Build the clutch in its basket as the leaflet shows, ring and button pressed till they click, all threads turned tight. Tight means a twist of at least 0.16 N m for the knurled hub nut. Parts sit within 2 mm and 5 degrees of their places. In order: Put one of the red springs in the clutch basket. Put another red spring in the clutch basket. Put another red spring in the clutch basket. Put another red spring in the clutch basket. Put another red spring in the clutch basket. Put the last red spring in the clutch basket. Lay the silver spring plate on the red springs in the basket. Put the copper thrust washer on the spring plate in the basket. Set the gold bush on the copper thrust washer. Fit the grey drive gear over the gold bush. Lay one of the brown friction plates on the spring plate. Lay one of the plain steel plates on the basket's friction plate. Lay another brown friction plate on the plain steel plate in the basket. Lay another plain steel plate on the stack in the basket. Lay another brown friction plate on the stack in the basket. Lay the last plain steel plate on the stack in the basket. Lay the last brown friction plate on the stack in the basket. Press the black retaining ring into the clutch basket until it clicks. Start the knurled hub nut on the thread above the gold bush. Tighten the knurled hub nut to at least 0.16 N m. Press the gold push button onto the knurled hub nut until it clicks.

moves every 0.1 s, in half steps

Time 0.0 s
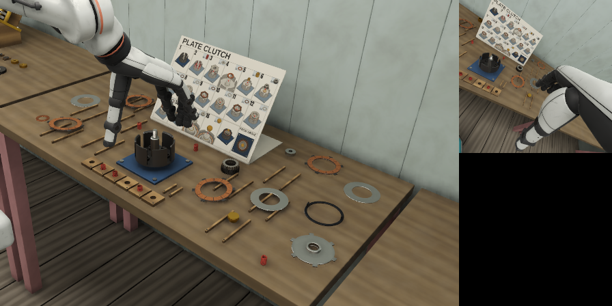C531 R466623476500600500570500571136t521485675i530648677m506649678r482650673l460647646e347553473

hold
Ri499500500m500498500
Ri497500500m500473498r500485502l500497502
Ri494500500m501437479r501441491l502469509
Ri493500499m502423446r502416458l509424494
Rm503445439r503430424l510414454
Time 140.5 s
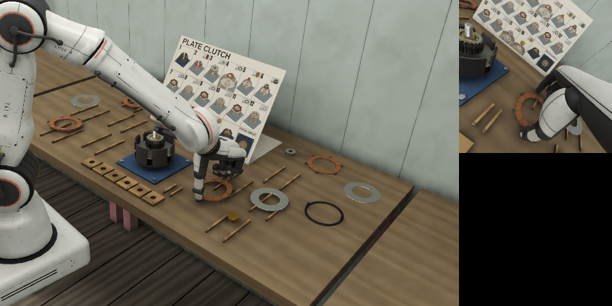C531 R503695535498599510549492587070t521504677i521629678m509562605r486557594l469555585e409575483

hold
Rt500504500i500498500
Rt500509500i500492500
Rt500513500i500488500
Rt500513500i500488500
Rt500501500i500499500
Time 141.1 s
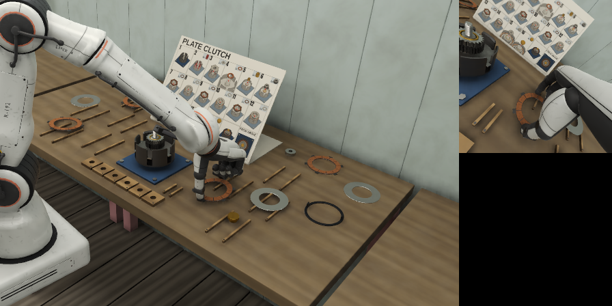C531 R503695535498600510549492587059t522511676i521622678m509562605r486557594l470555585e409575483

Rt500505500i500495500m500500499r500500499l501501499
Rt500510500i501490500m500499495r500500496l501501496
Rt500513500i501487500
Rm500500495r500500496l501501496
Rm500500495r500500496l501501496
Rr500500496
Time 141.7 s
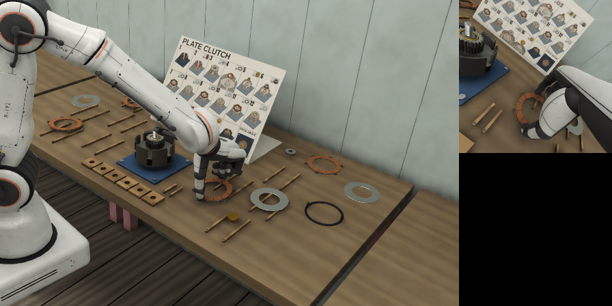C531 R503695535498600510549493587059t522512677i522622678m509561597r486557587l470557578e409575483

Rm500500496r500501496l500501497
Rm500500496r500501496l500501497
hold
R500498498m500501496r499501496l500501497
R500490498
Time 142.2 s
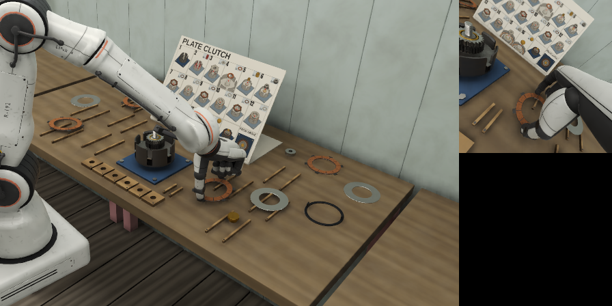C531 R503695535498600510549493587059t522512677i522622678m509562592r486558583l470558574e409575483

R500470500
R496450502m500502498r500502498l500501499
R479440513500496502500
R463436525501490506500
R450430537501486510500
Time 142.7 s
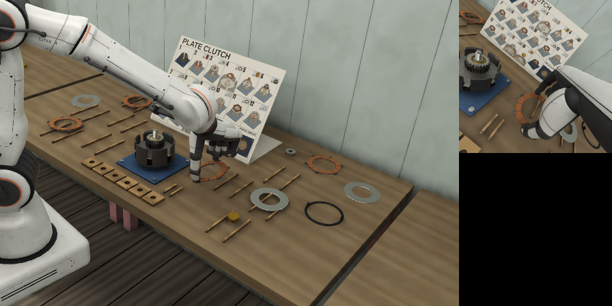C531 R497681538496599510545493589060t521512677i522621678m509564589r486560580l469560572e401574482

R441424542502484512500
R433424547502482514500
R428430552500480514500
R421446557500478516500
R417464561500478518500
